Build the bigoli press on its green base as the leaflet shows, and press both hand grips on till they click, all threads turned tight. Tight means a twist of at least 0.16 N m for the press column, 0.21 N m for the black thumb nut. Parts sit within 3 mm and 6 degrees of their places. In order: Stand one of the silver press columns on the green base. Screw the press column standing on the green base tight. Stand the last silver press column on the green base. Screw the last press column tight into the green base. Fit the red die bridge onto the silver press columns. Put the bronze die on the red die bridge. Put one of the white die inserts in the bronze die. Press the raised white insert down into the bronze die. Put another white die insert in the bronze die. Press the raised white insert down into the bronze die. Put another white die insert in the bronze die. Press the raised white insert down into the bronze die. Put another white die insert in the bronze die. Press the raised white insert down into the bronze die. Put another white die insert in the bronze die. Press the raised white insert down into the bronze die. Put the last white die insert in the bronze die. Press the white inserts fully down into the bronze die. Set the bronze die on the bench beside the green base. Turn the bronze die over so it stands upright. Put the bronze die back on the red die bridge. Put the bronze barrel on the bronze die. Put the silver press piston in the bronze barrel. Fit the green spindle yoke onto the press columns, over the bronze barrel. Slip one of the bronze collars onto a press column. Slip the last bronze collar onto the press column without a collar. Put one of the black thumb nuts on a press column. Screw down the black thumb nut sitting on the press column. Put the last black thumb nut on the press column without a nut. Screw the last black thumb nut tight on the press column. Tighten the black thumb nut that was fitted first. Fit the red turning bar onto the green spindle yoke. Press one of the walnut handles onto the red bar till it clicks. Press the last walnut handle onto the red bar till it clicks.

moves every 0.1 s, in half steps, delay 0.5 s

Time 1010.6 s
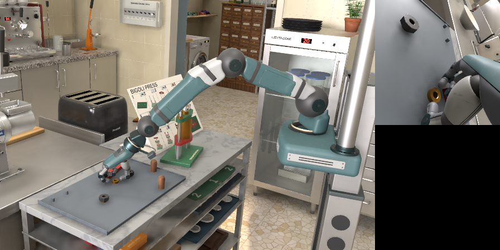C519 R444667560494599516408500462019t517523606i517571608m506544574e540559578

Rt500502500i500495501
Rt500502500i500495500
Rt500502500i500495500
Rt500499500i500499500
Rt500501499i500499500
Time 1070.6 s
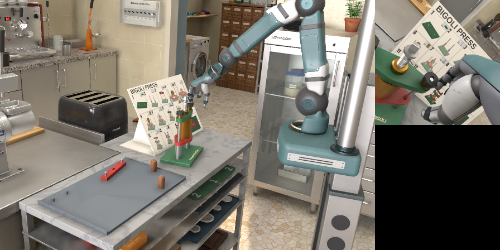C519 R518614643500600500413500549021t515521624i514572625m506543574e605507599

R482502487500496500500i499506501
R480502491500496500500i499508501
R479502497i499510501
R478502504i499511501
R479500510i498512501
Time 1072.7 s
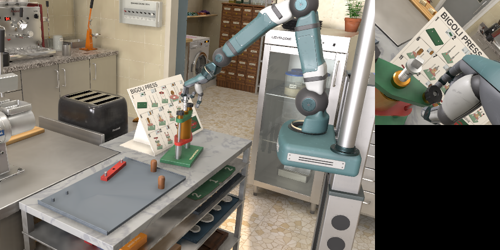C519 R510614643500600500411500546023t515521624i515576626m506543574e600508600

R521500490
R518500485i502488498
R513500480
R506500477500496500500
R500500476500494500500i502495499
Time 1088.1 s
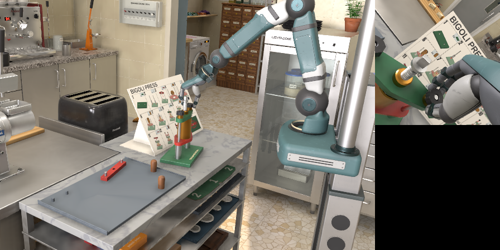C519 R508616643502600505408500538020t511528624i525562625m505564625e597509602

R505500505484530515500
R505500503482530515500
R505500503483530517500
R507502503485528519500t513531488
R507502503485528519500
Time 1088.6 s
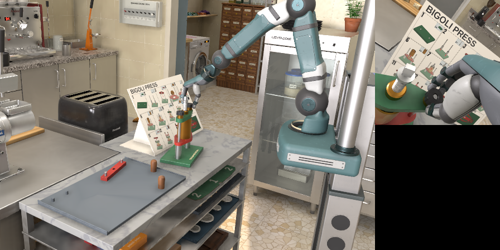C519 R508616644491599489422500562019t510528624i525562625m505564625e598509602

R507502503485528521500
R507502503486526523500t513531488i495482493
R505500503489520518500
hold
hold
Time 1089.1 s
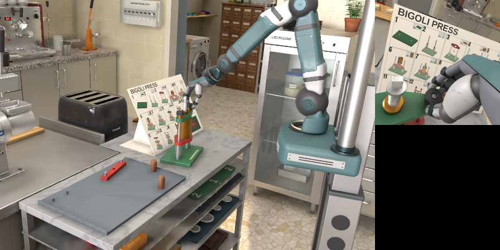C519 R509616644472594480441499581020t511528624i525562626m505564625e600509601

hold
Rt506516496i499490497m501493498
Rt500499500i501500500m500499500
Rt500498500i500502500m500502500
Rt500496500i499504500m499504500
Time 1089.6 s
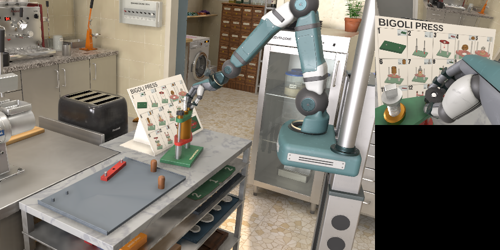C519 R509616644456587477455500589020t514528624i523564626m505563625e601509601

Rt501492499i499510499m500509499
Rt502493500m501510499
Rt502496500i500505499m502506500
Rt501500501m502501501
R500500498505490491500t501502500i500499500
R494498499516472475500m500499500
R491496497525458465500i500499500
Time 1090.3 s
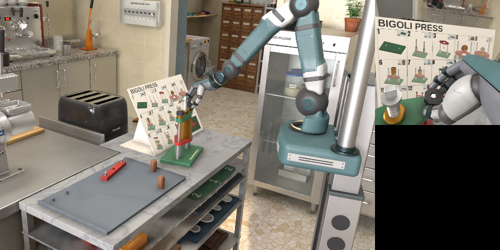C519 R509616644456587478455500589030t513523624i524569626m504568625e601508601

R491496497526452465500
R493498495529448469500
R493498495530446475500
R495498495531446478500
R497500492533446482500
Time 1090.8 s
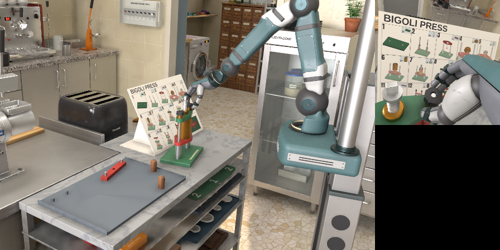C519 R509616644465591479447499585038t515520624i524574625m506573626e601509601

R497500492534446486500
R499500492537448490500
R501502492539448493500
R503502491542448495500
R503502491532462499500
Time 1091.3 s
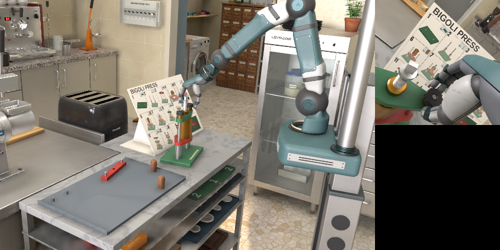C519 R508616644499600498413500549037t515521624i524573625m506573625e598509602

R501502496516482499500
hold
hold
hold
Rt500504500i500495500m500495500
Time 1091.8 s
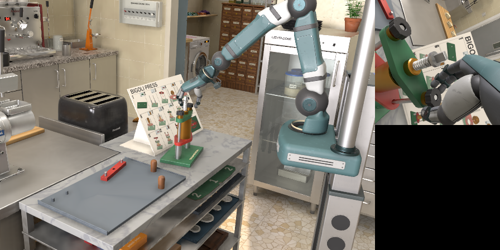C519 R508616643500594534400500501037t515521624i524573625m506573625e599509600

hold
Rt500504500i500495500m500495500
Rt500504500i500495500m500495500
Ri500495500m500495500
Rt500499500i500498500m500495500
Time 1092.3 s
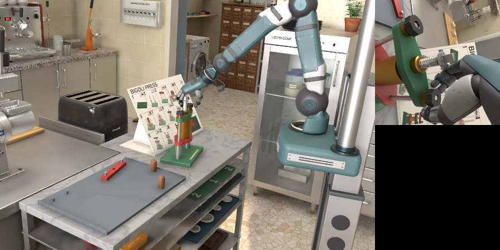C519 R509616643497591541400500493037t515521624i524573625m506573625e599509600

Rt500505499i500497499m500498499
R500500500t501517496i499492498m500493497
Rt503528490i498487495m500488494
Rt503530489i498486495m500487494
Rt503530489i498485495m499485494
hold
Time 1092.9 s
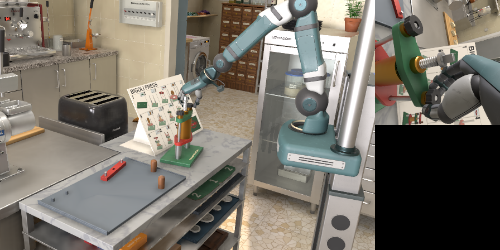C519 R508616643497591541400500493024t515526624i524565625m506565626e599509600

R498498500494506501500
R498498502484518501500
R499498504478524500500
R499498504478528502500
R499498506478528504500t507530489
R499498506478530504500
R499498508478530504500t509531488
R501498508479530506500
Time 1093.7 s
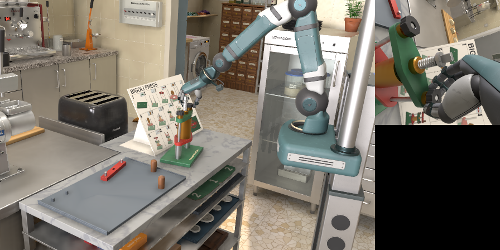C519 R508616643499593536400500499021t514528624i524564625m505564625e599509600

R501498506481530505500t512531488
R501498506481530507500
R503498506481530509500
R503498506481532509500t515531488
R503498506482532511500
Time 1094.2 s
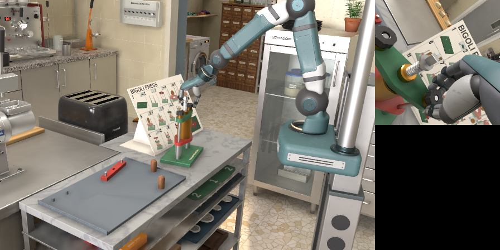C519 R508616643504599515403500525020t510527624i525562625m506564625e598509601

R503500506484530513500
R503500506484530513500
R505500505484530513500
R505500507484530515500
R505502507485530517500t515531488m500483493
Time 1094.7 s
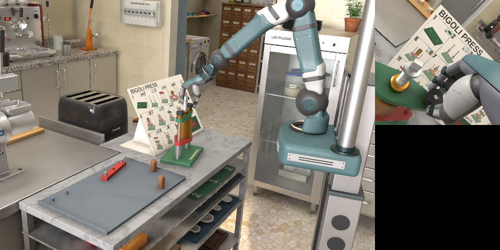C519 R508616643498600496414500551020t511528624i525562625m505564625e598509602

R507502505485530519500
R507502505485530519500
R507502505485528521500t516531487i496486495
R507502503486526523500
R505502503489520518500t517530487m498482492
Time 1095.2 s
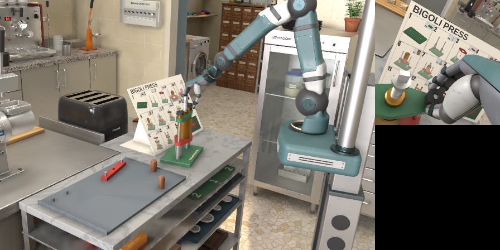C519 R508616643482597484431500572020t510528624i525562625m506565625e599509601

R503500504493512509500
R505500505t511529488
Rt504528489i497484494m501482492
Rt496523491
R504498499500500500500
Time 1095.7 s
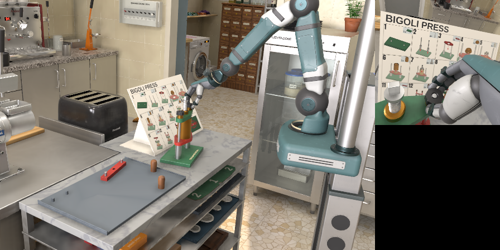C519 R509616643460589478451500587021t511529623i525564626m507566626e601508601

Rt493524491
hold
Rt492524490i498487495
Rt495515495i499492497m499490496
Rt499502499i500499499m500498499
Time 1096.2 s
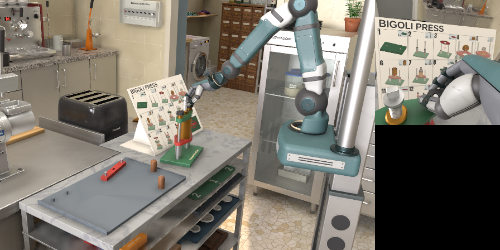C519 R508616644455586478455500589013t528534622i523561625m506562625e600509601

Rt500498500i500502500m500501500
Rt500497500i499503500m501503500
Rt498493500i499507500m500508499
Rt491489501i500510500m500510499
Rt488489501i501509500
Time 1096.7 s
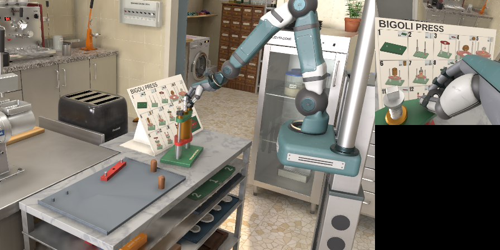C519 R508616644455586478455500589013t527533623i523560624m506563625e600509601

Rt491495501i501504500m500503500
R498500500505492493500i500501501
R498496500514476477500t498501501m500499501
R496496501523460466500t499501500
R494496499526452465500t499501500
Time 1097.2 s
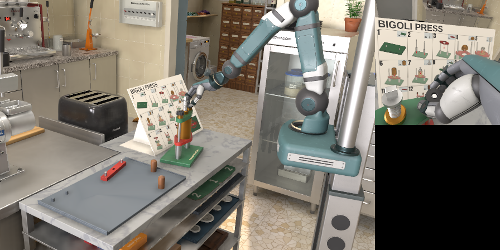C519 R509616644455586478455500589033t523523624i523571625m506572625e601509601

R493498497529450469500
R495498497530448473500
R495498495530446477500
R495498493533446480500
R497500492534446484500
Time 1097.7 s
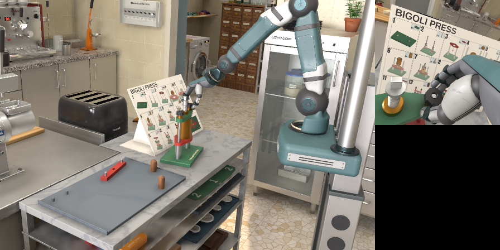C519 R509616644476595481437499578037t516521624i523573626m506573626e600509601

R499502492536446488500
R501502492539448491500
R501500492540448497500
R503502491536458498500
R501502496518478499500
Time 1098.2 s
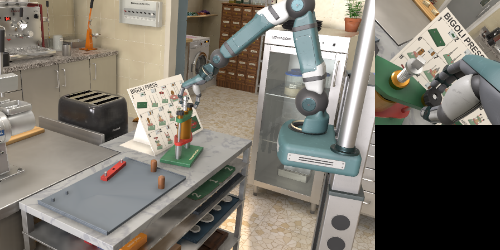C519 R508616644502600506407500537037t516521624i523573626m506573626e598509602

hold
R498500500500500500500
hold
Rt500505500i500494500m500494500
hold
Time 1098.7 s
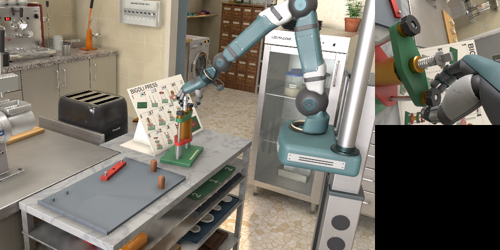C519 R509616643498592540400500494037t516521624i523573626m506573626e599509600

Ri500494500m500494500
Rt499504500i500494500m500494500
Rt499499500i500494500m500494500
Ri500498500m500494500
R502500500t501510498i500494498m500496498
Rt502523493i499489496m500492495
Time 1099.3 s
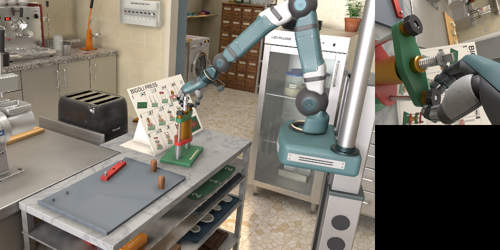C519 R508616643497591540400500493030t516524624i523569626m506569626e599509600

Rt503533488i498484494m499487493
Rm499486493
Rt504530489i497483494m499485493
hold
R500498498496504501500
R498496500488514500500t504524492i497486495m500488495
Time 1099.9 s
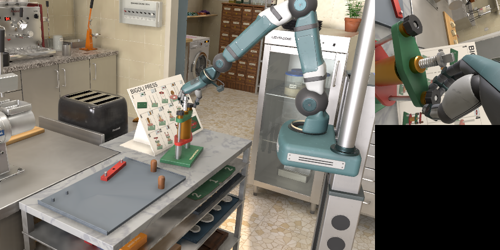C519 R508616643497591540400500493023t515526624i524564626m506564626e599509600

R498496502480522501500
R498496502478528502500t505527491i497485495m500487495
R498496502476528502500t506530489i497484494m500486494
R501496504478530504500t508530488
R501496504479530506500
